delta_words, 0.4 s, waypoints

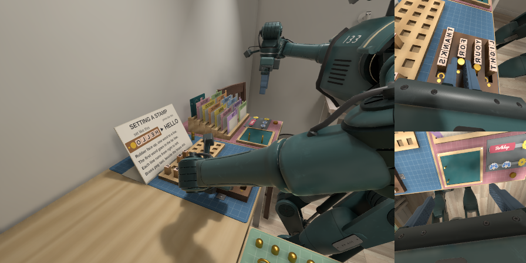R 275 156 791, 0 100 0, 38 0 92, 110. L 72 347 466, 39 56 74, 88 1 -47, 14. Base. Camera 387, 0 40 91, 100 1 0

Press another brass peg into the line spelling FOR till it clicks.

R left 1 tipaway 0 L down 1 near 1 tipnear 1 tipleft 1 close 14 B500500500
